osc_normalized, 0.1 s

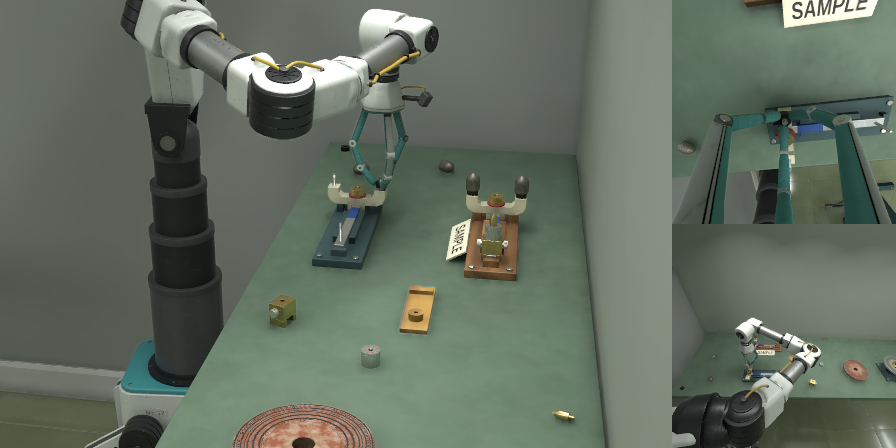R 440 -159 85, 0 0 -100, -68 -73 0, 15, tips 0 -12 198, 12 8 198, -13 7 199. Base. Camera 481 -2004 795, -6 91 -40, 100 7 -1

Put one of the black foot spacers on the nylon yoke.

[0.000, 0.000, -0.004, 0.000, 0.000, 0.000, 1.00, 0.000, 0.000, 0.000, 0.000, 0.000, 0.000, 0.000, 0.000, 0.000, 0.000, 0.000, 0.000]
